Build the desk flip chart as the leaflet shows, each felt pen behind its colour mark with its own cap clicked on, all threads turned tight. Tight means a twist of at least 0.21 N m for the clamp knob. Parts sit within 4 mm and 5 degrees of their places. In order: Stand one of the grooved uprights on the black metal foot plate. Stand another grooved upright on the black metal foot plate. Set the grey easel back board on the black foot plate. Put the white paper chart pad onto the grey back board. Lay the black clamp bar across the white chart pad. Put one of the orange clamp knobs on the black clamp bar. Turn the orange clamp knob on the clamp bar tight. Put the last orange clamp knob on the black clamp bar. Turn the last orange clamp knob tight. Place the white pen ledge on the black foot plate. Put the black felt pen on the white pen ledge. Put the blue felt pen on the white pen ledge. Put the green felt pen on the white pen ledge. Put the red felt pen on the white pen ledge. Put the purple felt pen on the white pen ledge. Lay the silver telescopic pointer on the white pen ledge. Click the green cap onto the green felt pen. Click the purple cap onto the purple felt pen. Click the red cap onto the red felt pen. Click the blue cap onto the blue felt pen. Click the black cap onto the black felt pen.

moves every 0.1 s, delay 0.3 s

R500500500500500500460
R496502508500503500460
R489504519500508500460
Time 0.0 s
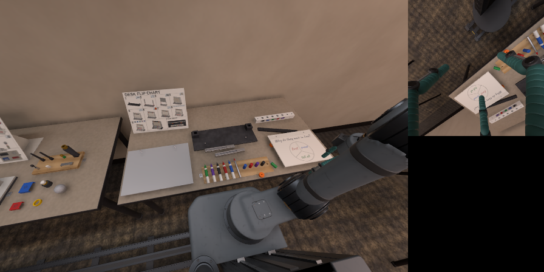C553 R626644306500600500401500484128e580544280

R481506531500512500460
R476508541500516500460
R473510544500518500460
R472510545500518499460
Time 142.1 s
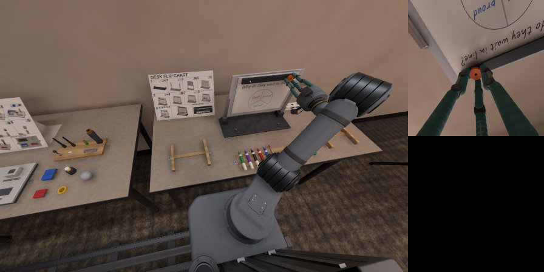C553 R612603416483500599406529484030e594559320

R500500500500500499507
R500500500500500500500
hold
R500500500501500496500
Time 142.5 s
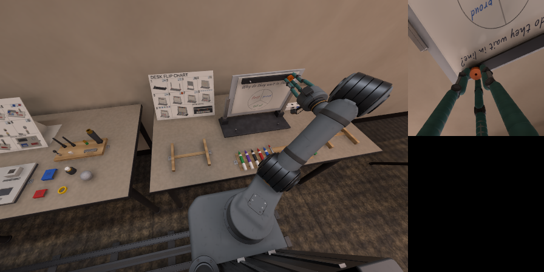C553 R612603417483500599405528484032e594559320

R500500500504500477500
R500500500507500457500
R500499500509500448500
R500499500510500447500
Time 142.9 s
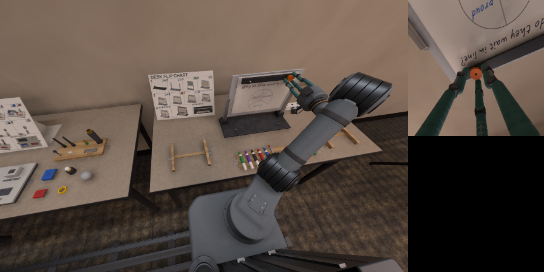C553 R612603417483500599408535484038e594559320

R500500500510499447500
R500501500509500447500
R500500500509500447500
R499500500509500446500
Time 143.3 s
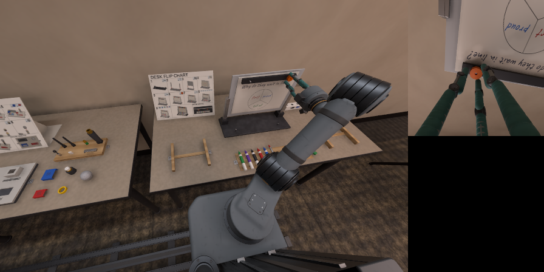C553 R612603417483500599460591493038e594559321

R500500500510500446500
R500500500510500447500
R501500500509500447500e502500498
R500500500509500446500
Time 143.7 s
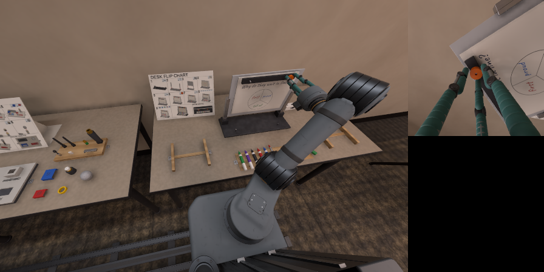C553 R612603416483500599540592507038e593559321

R500500499510500446500
R499500501510499447500
R500500501509499447500
R501500500509500447500
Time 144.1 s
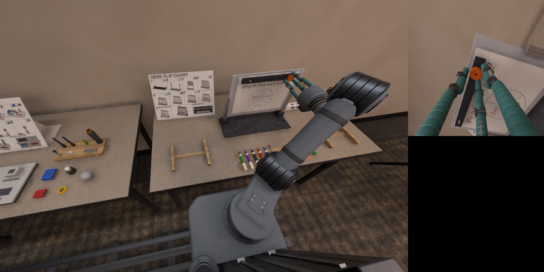C553 R612603416484500599594532516038e593559321

R500500499510500447500
R499500500510500446500
R500500500510500446500
R500500500509499447500
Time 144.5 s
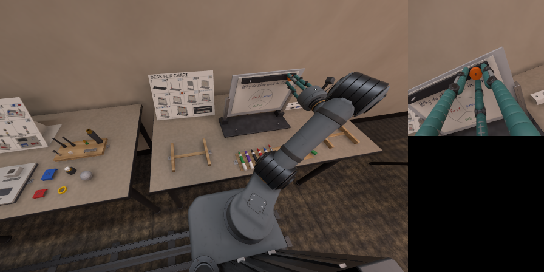C553 R612603417483500599586452515038e593559321

R500500500509500447500
R500500500510500447500
R500500501510500447500
R500500500509500446500
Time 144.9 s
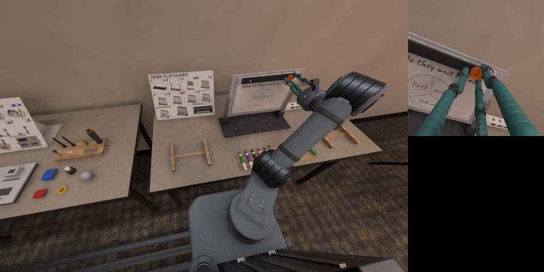C553 R612603416483500599532406506038e592559322

R500500500509499446500e501499499
R500500500509499450500
R501500500505500470500
R500500500502500490500
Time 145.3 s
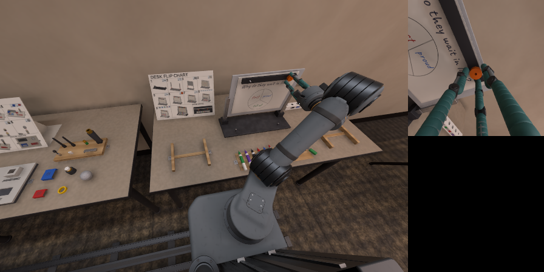C553 R612603416484500599453412492038e591559322

hold
R500500500500500500462
hold
hold
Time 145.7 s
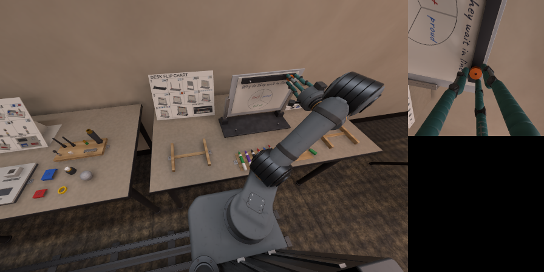C553 R612603416483500599418445486038e592560322

hold
hold
hold
R500500500499500504500
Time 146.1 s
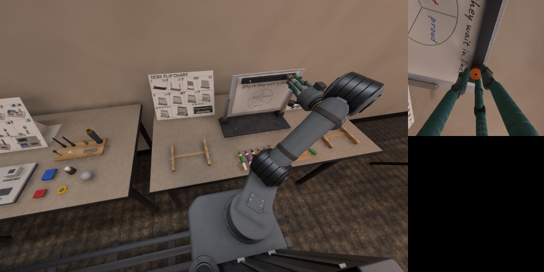C553 R612603417483500599418445486030e592559322

R500500500496500520500
R500500500494500537500
R500500499492500545500
R500500499492501546500
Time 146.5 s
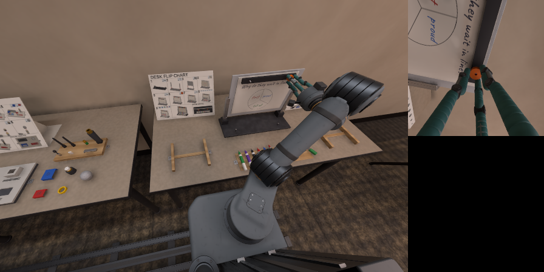C553 R612603417483500599422439487029e592559322

R500500500492501546500
R500500500492500546500
R500500500492500546500
R500500500492501546500
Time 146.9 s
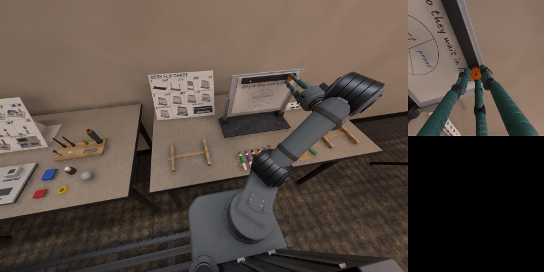C553 R612603416483500599477403496029e592559322

R500500500491501546500
R500500500491500546500
R500500500492501546500
R500500499492501546500
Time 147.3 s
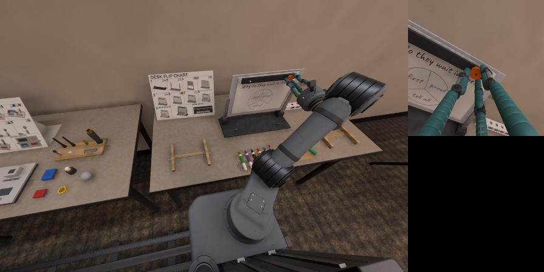C553 R612603417483500599546411508029e593559322

R500500500491500547500
R500500500492500544500
R500500500495501527500
hold
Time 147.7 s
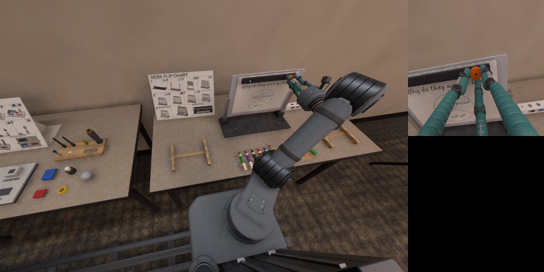C553 R612603416483500599592463516029e593559321

R500500500499500502500
hold
hold
R500500500496500520500
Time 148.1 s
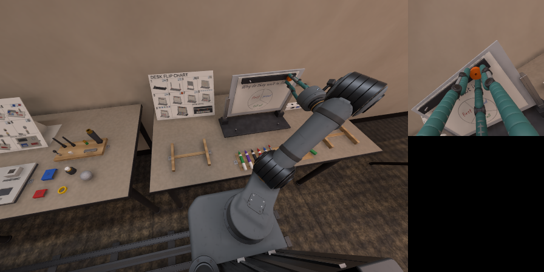C553 R612603417483500599598495517029e593559321

R500500500494500535500
R500500500495500526500
hold
hold
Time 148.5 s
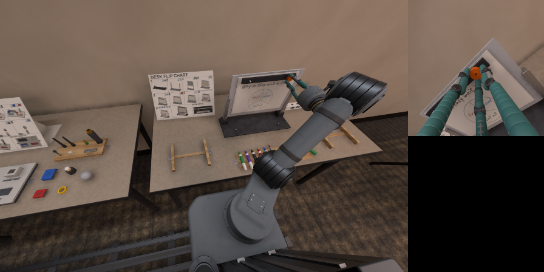C553 R612603417483500599596520517030e593559321

hold
R500500499500500502512
hold
hold
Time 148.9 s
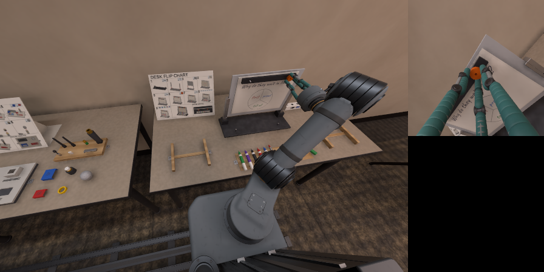C553 R612603417483500599595528516030e593559321

hold
hold
hold
R503500486
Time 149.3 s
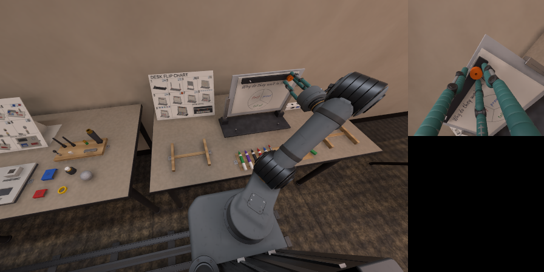C553 R612603416483500599594530516042e593559321

R505500473500500499506
R506502473499499498500
R503505482498496496500
R502511491496493493500
R503516494495490490500
